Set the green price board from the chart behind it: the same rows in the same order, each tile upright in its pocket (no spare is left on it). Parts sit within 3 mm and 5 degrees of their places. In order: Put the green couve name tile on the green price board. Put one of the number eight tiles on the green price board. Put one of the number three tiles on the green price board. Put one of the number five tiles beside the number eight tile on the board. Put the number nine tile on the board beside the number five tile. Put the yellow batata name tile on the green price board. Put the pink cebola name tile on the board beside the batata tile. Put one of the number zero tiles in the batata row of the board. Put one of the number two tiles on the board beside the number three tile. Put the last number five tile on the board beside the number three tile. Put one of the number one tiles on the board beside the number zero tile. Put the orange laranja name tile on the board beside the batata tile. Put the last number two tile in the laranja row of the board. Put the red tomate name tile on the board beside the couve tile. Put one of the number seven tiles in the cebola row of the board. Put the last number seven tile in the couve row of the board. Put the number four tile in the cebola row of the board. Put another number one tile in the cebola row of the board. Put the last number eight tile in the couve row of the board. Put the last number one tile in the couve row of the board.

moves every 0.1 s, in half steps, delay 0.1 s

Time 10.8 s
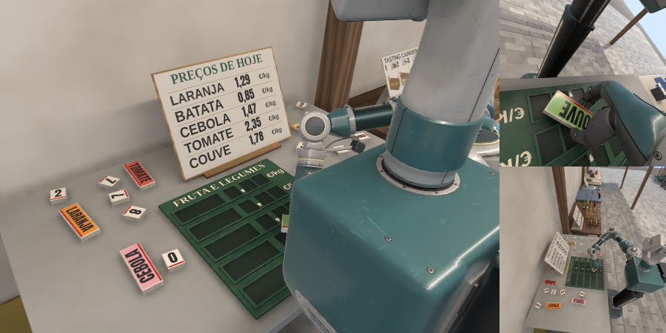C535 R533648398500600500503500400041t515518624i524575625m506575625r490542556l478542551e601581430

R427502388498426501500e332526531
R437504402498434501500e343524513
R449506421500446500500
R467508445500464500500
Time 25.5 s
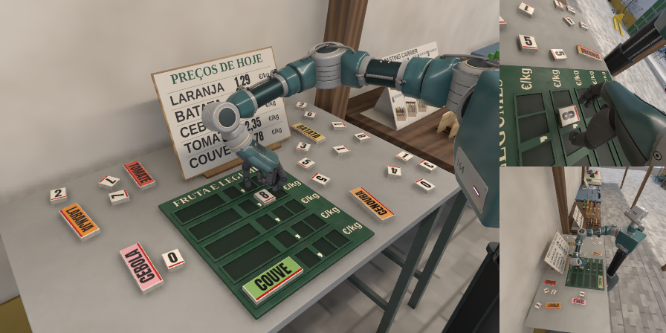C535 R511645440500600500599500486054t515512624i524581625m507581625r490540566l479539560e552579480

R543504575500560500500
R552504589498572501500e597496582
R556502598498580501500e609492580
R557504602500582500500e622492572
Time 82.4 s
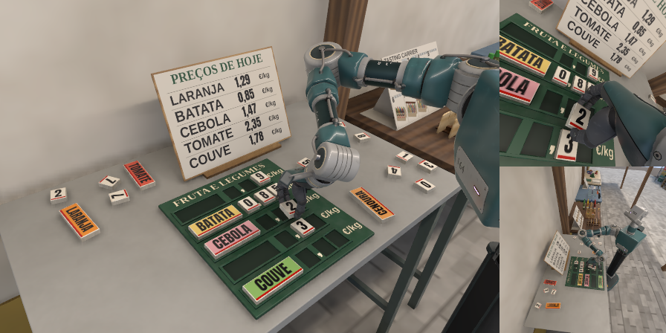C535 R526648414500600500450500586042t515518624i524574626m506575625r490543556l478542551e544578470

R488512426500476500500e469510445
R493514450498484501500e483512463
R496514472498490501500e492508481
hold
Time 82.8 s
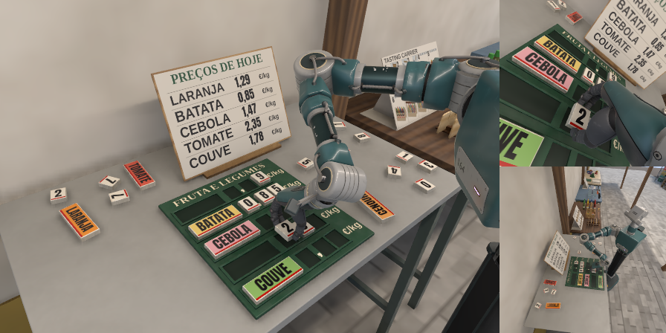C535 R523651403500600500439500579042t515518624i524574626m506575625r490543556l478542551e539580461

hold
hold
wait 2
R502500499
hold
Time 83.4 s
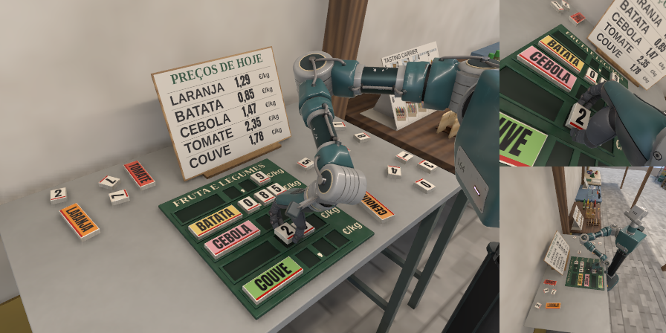C535 R523652403500600500439500579042t515518624i524574626m506575625r490543556l478542551e539580461

hold
hold
R500502500
R500506500
R502510499
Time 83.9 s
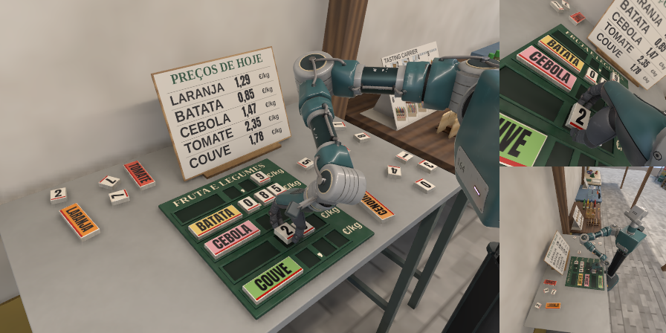C535 R523652403500600500439500579042t515518624i524574626m506575625r490543556l478542551e539581461

R502514499t501509499i499495499m500496499
R502512499t500503500i500498500m500499500
R502508499t500499500i500501500m500501500
Rt500499500i500502500
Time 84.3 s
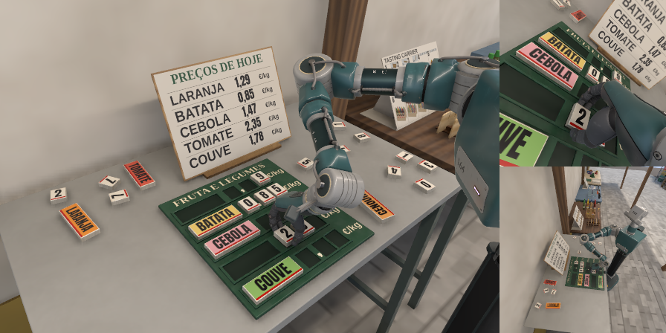C535 R523655403500600500439500579043t515517625i524575626m506576625r490543556l478542551e539582461

Rt500498500i500502500m500502500
Rt500498500i500503500m500503500
Rt500496500i500505500m500505500r500499501l500499501
Ri500504500r500497503
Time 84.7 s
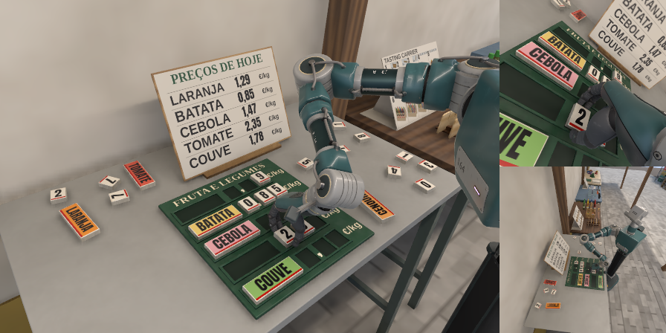C535 R523655403500600500439500579049t515514625i524579626m506579625r490542556l478542551e539582461

Rt500498500m500502500r500498506l500499504
Rl501499503
R503496497l501499506
R503484497r500500502
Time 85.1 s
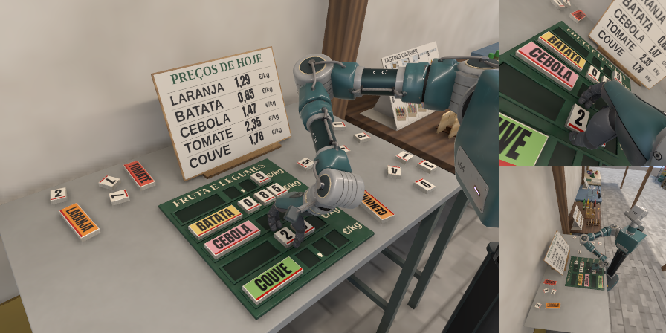C535 R523655403500600500439500579054t515512625i524581626m506581625r490540562l478540555e539582461

R502472499r500500502l500499504
R496470507500496500500r500500502l500500502
R492476521500488500500r500500502
R483482542500476500500r500500502e529464554
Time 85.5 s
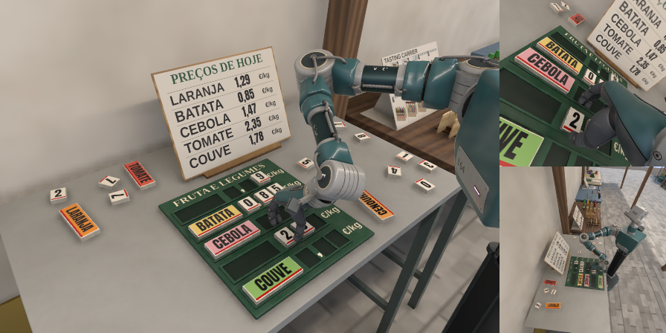C535 R522649405500600500436500577054t515512625i524581626m506581625r490540564l478539559e541578465

R478488567502466499500r500500502e547454582
R472494596502452499500e580450614
R474498616500440500500e620454636
R484498630501430502500e659464642
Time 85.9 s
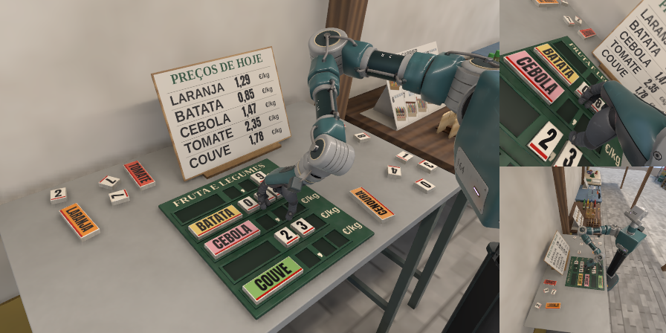C535 R517648424501600500415501552054t515512625i524581626m506581625r490540566l478539559e556569486

R498496632501424502500l500500501e683476623
R516498623502428499500e687492597
R524498610500434500500e676498566
R530500593501440502500
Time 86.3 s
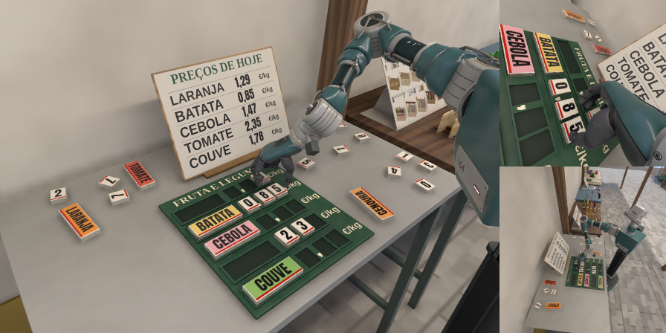C535 R519648449501600500400501505054t515512625i524581626m506581625r490540566l478539560e592566506

R532498578501450502500
R536500564501456502500
R539500559500458500500
R543502560500458500500
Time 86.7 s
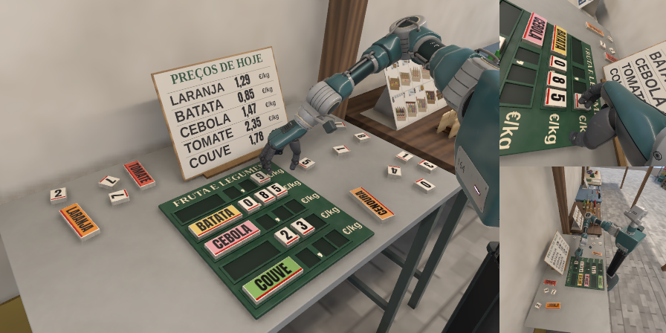C535 R526648464501600500404500471054t515512625i524581626m506581625r490540566l478539560e615570509

R551502560500458500500e580524497
R557502558502458501500e569514494
R560504555502458499500
R562510553502458499500
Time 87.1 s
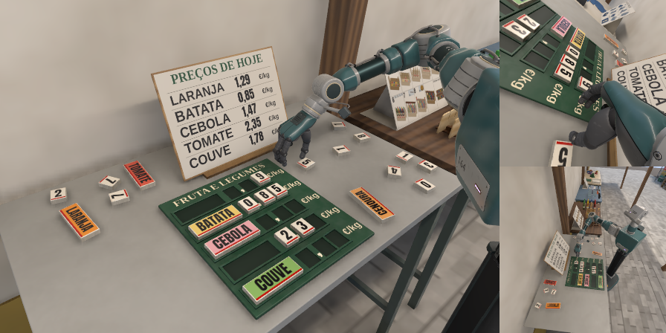C535 R537649477500600500416500445054t515512625i524581626m506581625r490540566l478539560e630573508

R554514542500464500500
R542518527500474500500
R525518513500484500500
hold
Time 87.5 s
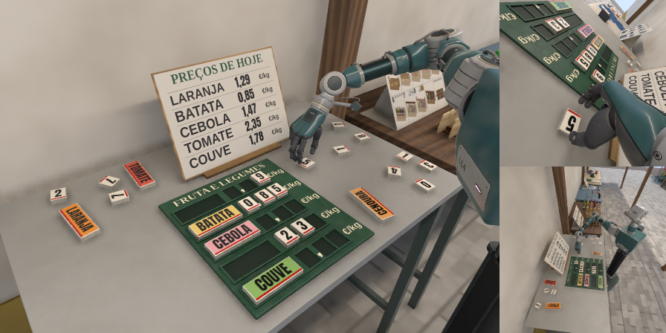C535 R545652484500600499429499430054t515512625i524581626m506581625r490540566l478539560e636575506

R504502499
hold
hold
R502506499
R504514499
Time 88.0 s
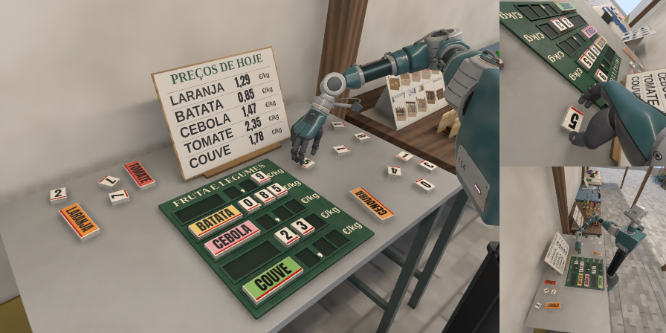C535 R546653484500600500429500429054t515512625i524581626m506581625r490540566l478539560e636575506

R504522499
R501524498t500503500i500497500m500497500
R501520498t500505500i500495500m500495500
R501512498m500495500
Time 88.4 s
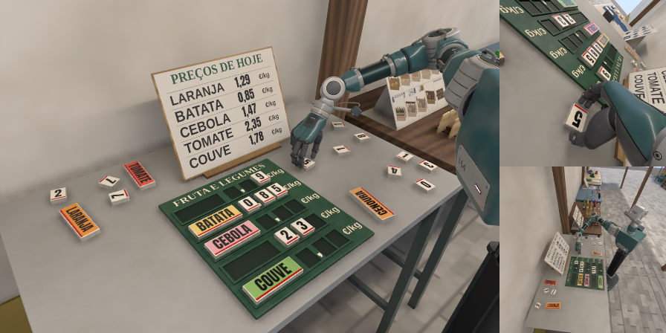C535 R546657484500600500429500429051t515513625i524580626m506580625r490540566l478539560e634574507

R501506498t500505500i500494500m500495500
Rt500505500
Rt501505499i500497499m500498499r500500499l501500499
Rt501510498i499496499m500496499r500500497l501500497
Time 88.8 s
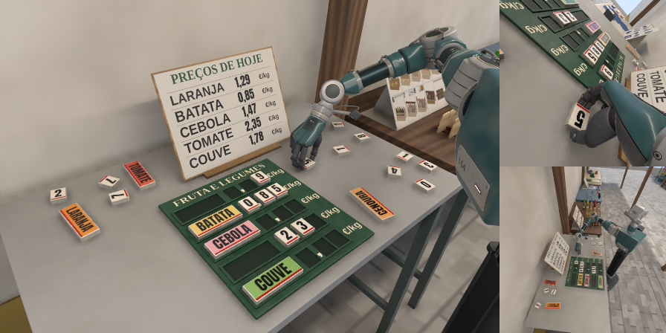C535 R546659484500600500429500429043t515517625i524575626m506575625r490540566l478539560e634574507

R501496498t501515497i499494499m500494498
R501476498r500500497
R503456495500498500500i499492499m500492498r500500497l500500498
R502452487500492500500i499491499l501500498
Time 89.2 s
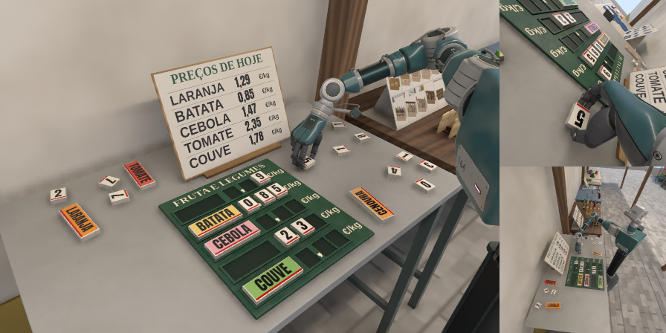C535 R546654484500600500429500429042t515519624i524575625m506575625r490540562l479540557e636575507

R502460470502484499500t501514498r500500497l501500498
R499472446502468499500r500500497l500501498
R497482421500452500500
R496492395500434500500i500493499m500494499r500501497l500500498
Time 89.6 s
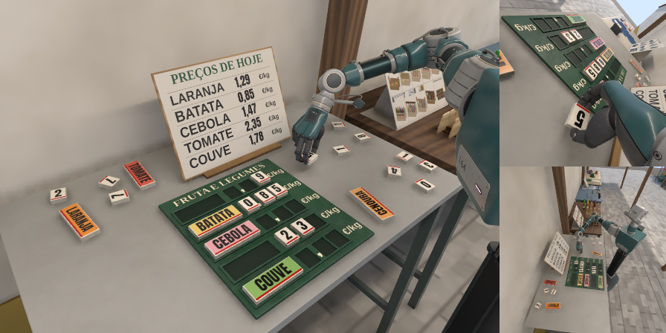C535 R546648474500600500446500416041t515518624i523574626m506574625r490540559l479540554e632573508

R495498372500422500500t501514498l500501498
R494500360500414500500t501513498i500494499
R495500357500410500500r499501499l500501498
R495500357500410500500t501512498m500495498r499501499
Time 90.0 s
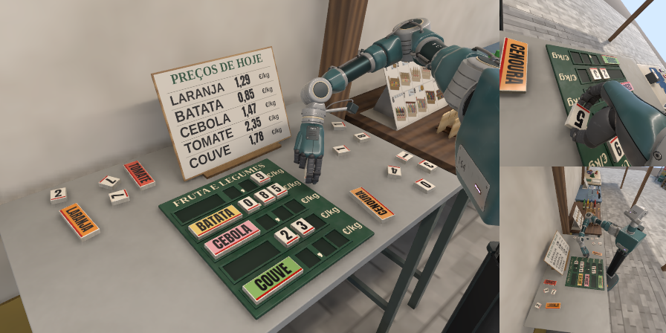C535 R544648447499600500503500400042t515518624i524574626m506575625r490541557l478541552e605569509

R497502363500416500500t500511499
R498504382500428500500i499495499r500502499
R499508404500442500500t501511498m500495499
R501512435500460500500
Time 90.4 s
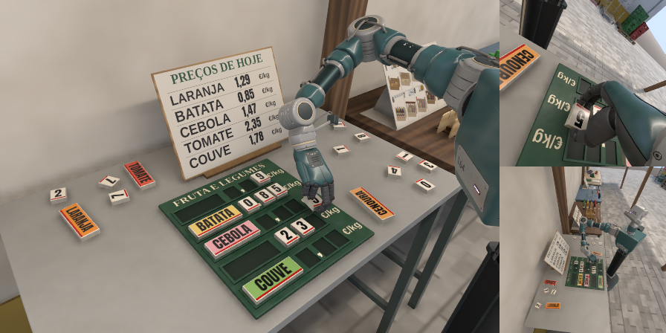C535 R543649423500600500553500415042t514518625i524574625m506574625r490543556l478541551e574568499

R501514460500476500500
R501508481500488500500t501512498i500494499m500494499
Rt501514498i499493499e490496495
Ri499492499m500493499
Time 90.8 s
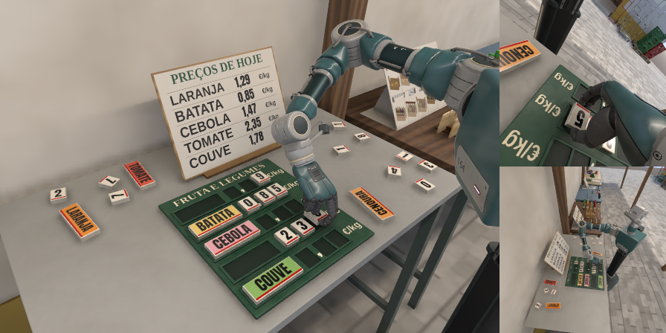C535 R543651418500600500563500422042t515518624i524575625m506575625r490543556l478541551e567569494

Rm500493498
Ri499493499
R501504498500502500500t501513498
R501508498t501512498i500494499m499495499
